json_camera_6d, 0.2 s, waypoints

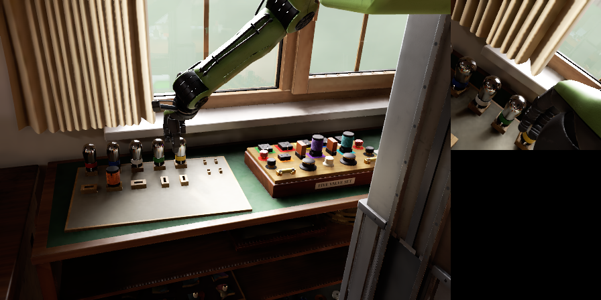R -142 -18 1043, -9 87 49, -34 -49 80, 41, tips 15 19 124, 23 75 126, 6 75 126, -10 40 66. Base. Camera 569, 3 -90 -43
{"arm": {"position": [-0.142, -0.018, 1.043], "rotation": [-0.937, 0.095, -0.335, -0.337, -0.491, 0.804], "gripper": 0.041, "thumb": [0.015, 0.019, 0.124], "index": [0.023, 0.075, 0.126], "middle": [0.006, 0.075, 0.126], "ring": [-0.010, 0.040, 0.066]}, "base": [0.000, 0.000, 0.000]}

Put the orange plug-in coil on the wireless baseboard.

{"arm": {"position": [-0.141, -0.019, 1.043], "rotation": [-0.937, 0.094, -0.336, -0.337, -0.490, 0.804], "gripper": 0.041, "thumb": [0.015, 0.019, 0.124], "index": [0.023, 0.075, 0.126], "middle": [0.006, 0.076, 0.126], "ring": [-0.010, 0.040, 0.065]}, "base": [0.080, 0.000, 0.000]}
